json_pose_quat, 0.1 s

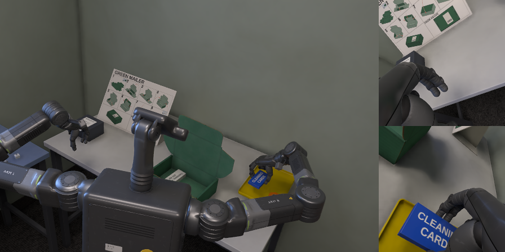R 541 -402 75, 2 4 -100, 46 88 4, 50, tips 15 11 124, 24 76 125, 7 76 125, -10 41 57, -21 41 52. L 402 369 178, -1 0 -100, -98 17 1, 48, tips 15 -15 124, 24 -78 126, 6 -78 125, -10 -40 66, -22 -39 60. Base. Camera -678 -199 1016, 85 9 -52, 17 -98 10
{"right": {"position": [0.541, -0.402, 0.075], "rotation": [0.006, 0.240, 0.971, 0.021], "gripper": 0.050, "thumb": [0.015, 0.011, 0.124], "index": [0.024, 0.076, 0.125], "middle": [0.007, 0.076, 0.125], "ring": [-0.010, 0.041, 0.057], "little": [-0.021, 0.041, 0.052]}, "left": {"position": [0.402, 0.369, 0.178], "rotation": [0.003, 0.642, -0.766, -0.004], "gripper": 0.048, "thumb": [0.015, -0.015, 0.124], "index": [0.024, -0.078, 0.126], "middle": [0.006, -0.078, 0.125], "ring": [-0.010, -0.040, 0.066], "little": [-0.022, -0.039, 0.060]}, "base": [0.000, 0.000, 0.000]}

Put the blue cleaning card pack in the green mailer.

{"right": {"position": [0.497, -0.388, 0.098], "rotation": [0.006, 0.265, 0.964, 0.021], "gripper": 0.035, "thumb": [0.016, 0.026, 0.123], "index": [0.023, 0.070, 0.125], "middle": [0.006, 0.070, 0.124], "ring": [-0.010, 0.041, 0.056], "little": [-0.021, 0.042, 0.051]}, "left": {"position": [0.402, 0.368, 0.178], "thumb": [0.015, -0.016, 0.124], "little": [-0.021, -0.039, 0.059]}}
